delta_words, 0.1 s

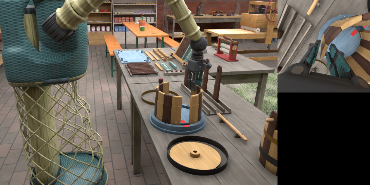R 308 483 1361, -1 100 1, -84 0 -55, 30. Base. Camera 666, 0 36 93, 100 -1 0

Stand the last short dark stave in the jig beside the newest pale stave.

R up 10 away 1 tipaway 0 B500500500
